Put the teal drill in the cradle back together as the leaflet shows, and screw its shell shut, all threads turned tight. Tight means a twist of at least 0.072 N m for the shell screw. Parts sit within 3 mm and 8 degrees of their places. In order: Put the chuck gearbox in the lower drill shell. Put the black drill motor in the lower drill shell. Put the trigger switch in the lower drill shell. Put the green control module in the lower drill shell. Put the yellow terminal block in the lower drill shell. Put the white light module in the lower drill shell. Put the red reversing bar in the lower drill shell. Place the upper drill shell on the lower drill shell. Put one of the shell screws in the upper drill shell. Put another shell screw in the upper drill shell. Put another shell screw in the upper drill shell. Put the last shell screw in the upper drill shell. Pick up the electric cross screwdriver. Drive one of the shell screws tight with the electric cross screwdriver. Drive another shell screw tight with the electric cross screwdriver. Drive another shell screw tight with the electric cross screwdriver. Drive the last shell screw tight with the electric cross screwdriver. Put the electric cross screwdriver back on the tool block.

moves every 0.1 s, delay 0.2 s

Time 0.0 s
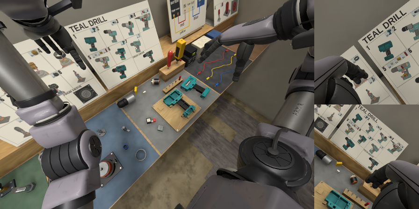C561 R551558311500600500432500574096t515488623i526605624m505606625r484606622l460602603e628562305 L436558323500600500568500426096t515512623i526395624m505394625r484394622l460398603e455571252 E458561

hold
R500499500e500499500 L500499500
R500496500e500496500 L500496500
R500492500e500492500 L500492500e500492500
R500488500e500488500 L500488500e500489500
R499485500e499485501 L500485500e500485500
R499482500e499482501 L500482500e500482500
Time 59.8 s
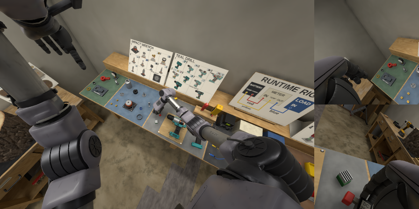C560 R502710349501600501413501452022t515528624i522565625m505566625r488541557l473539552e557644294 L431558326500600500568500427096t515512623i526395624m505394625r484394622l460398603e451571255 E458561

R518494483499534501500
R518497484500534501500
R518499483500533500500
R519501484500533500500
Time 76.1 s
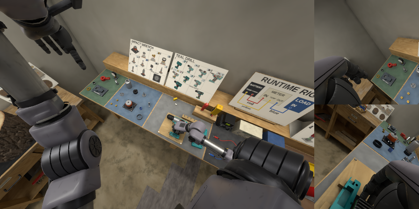C560 R539714307498600498411499545028t514525624i522568626m505568625r488542557l472540552e612639240 L431558326500600500568500427096t515512623i526395624m505394625r484394622l460398603e451571255 E458561

Ri500499500m500499500r500499505l500498505
Rt500501500r500500504
Rl500500502
Ri500499500
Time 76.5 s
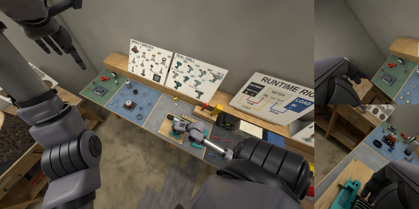C560 R539714307498600498411499545030t515525624i523570625m505569625r489540564l473538558e612639240 L431558326500600500568500427096t515512623i526395624m505394625r484394622l460398603e451571255 E458561

hold
R500494500
R500484500
R501479500
R501479500
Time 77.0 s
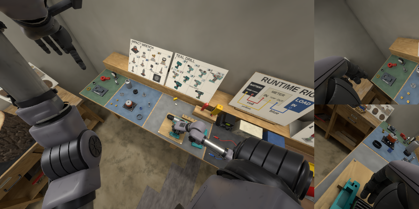C560 R539711307498600498411499545028t515525624i522568625m505569625r489540566l473538559e614637241 L431558326500600500568500427096t515512623i526395624m505394625r484394622l460398603e451571255 E458561

R500485500
R499493500
hold
R500500500
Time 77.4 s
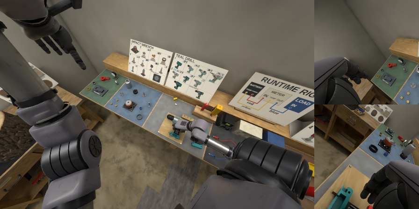C560 R539704307498600498411499545028t515525624i522568625m505569625r489540566l473538559e618635243 L431558326500600500568500427096t515512623i526395624m505394625r484394622l460398603e451571255 E458561

hold
R500498500
R500496499
R500496500
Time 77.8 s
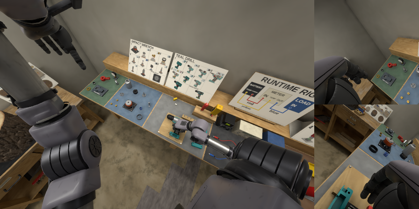C560 R539704307498600498411499545028t515525624i522568625m505569625r489540566l473538559e618634243 L431558326500600500568500427096t515512623i526395624m505394625r484394622l460398603e451571255 E458561

hold
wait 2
B501500501
B508499510
R500500500 B520498526
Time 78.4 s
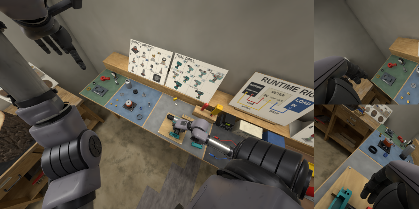C560 R539703307498600498411499545028t515525624i522568625m505569625r489540566l473538559e619634243 L431558326500600500568500427096t515512623i526395624m505394625r484394622l460398603e451571255 E458561

B534497544
B544497556
B549497563
B551497565
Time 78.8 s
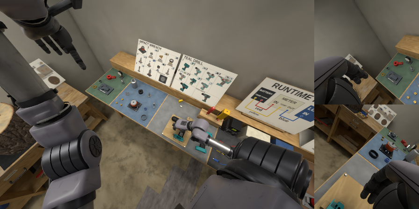C561 R537701308498600498411499545028t515525624i522568625m505569625r489540566l473538559e616632245 L428556328500600500568500427096t515512623i526395624m505394625r484394622l460398603e449569257 E458561

B549497563
B543498555
B533498543
B520498527
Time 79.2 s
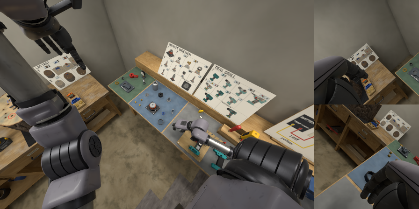C561 R538701313498600498410499544028t515525624i522568625m505569625r489540566l473538559e618632251 L429556330500600500570500428096t515512623i526395624m505394625r484394622l460398603e450569259 E458561

B508499511
hold
hold
hold
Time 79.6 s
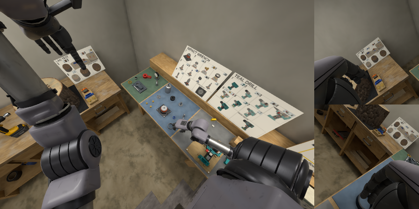C561 R541701306498600498412499547028t515525624i522568625m505569625r489540566l473538559e619632241 L433556328500600500567500425096t515512623i526395624m505394625r484394622l460398603e451570256 E458561

hold
hold
E490500
E465501
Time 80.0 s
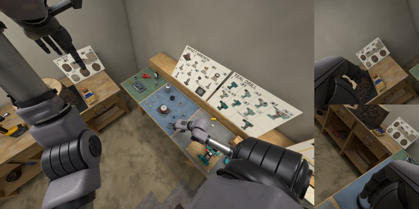C561 R541701306498600498412499547028t515525624i522568625m505569625r489540566l473538559e619632241 L433556328500600500567500425096t515512623i526395624m505394625r484394622l460398603e451569256 E458561

E431503
E401504
E383505
E385505
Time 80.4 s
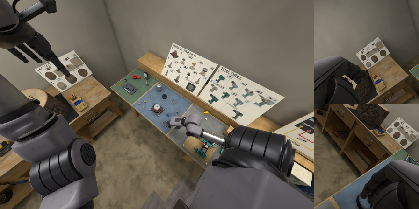C560 R530701314498600498406499535028t515525624i522568625m505569625r489540566l473538559e616632260 L419556321500600500576500435096t515512623i526395624m505394625r484394622l460398603e448570252 E448561

E405504
E440502
hold
hold
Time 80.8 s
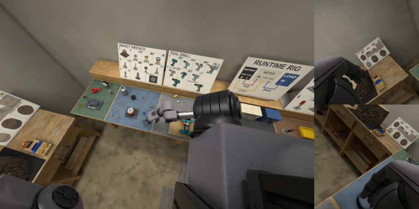C562 R493700316499600497401499489028t515525624i522568625m505569625r489540566l473538559e594631307 L391555273500600500597500477096t515512623i526395624m505394625r484394622l460398603e447568224 E421562

hold
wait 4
Rt500497501i500505501m500497498
Rt500486502i502516502m500485488
Rt500473501i503528501m500475469
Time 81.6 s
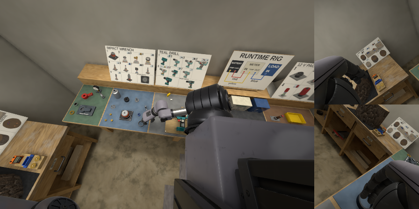C562 R484701313500600497402499478028t515525624i522568625m505569625r489540566l473538559e586632315 L388556259500600500599500487096t515512623i526395624m505394625r484394622l460398603e449569217 E417562

Rt500468498i503528499m500480462
Rt500475497i502521497m500490466
Rm500500480
Rm500500490
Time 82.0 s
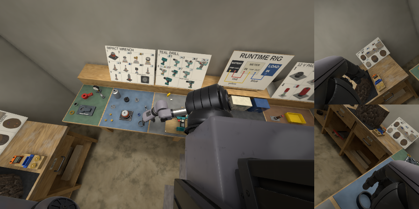C562 R484701313500600497402499478060t515497625i525599626m505544590r489540566l473538559e586632315 L388556259500600500599500487096t515512623i526395624m505394625r484394622l460398603e449569217 E417562

Rm500500495
R500500501500499500500t500501500i500499500
R504501509499494499500t500504501i499495501
R508502519498487497500t500507501i499492501
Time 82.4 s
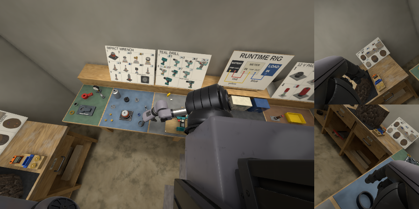C562 R484701313500600497402499478071t515488623i526605625m505544575r489540566l473538559e586632315 L388556259500600500599500487096t515512623i526395624m505394625r484394622l460398603e449569217 E417562

R512502529497480495500t500510501i499492500
R516502536496474494500t500511501i499495499
R517502540496472493500t500511500i500497498
R517502542497471492500t500511500i500496499
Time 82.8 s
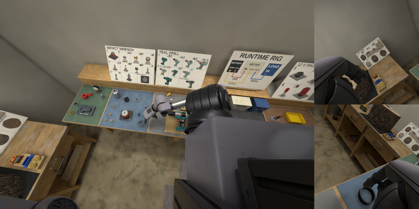C562 R489702323506600495410503456056t515497624i525593628m505544574r489540566l473538559e578616343 L388556259500600500599500487096t515512623i526395624m505394625r484394622l460398603e449569217 E417562

R516501541497471492500t500511500i499494500
R517501541498471492500t500511500i499491500
R517502541499470491500t500510500i499490500
R518503540500469491500t500509500i499490500
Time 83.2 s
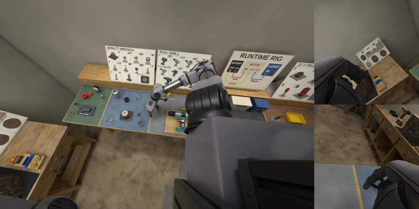C562 R496703338517598496433509426042t515509625i524588626m505544574r489540566l473538559e567606355 L388556259500600500599500487096t515512623i526395624m505394625r484394622l460398603e449569217 E417562

R519503539501469491500t500507500i499490500
R519503540503470491500t500507500i499494500
R518503538504471492500t500501500i499494500
R519504538504470492500t500503500i500495500
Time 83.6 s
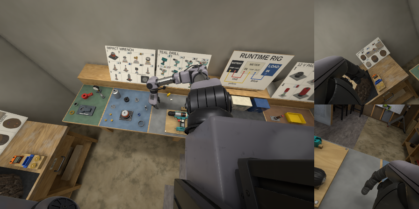C562 R504704356528596507473515405025t515520625i523576626m505544574r489540566l473538559e559614354 L388556259500600500599500487096t515512623i526395624m505394625r484394622l460398603e449569217 E417562

R519504537505471493500t500505499i499492498
R518503534506473494500t500501500i500498500
R516502530506476495500t500501500
R513503523505481496500t500499500
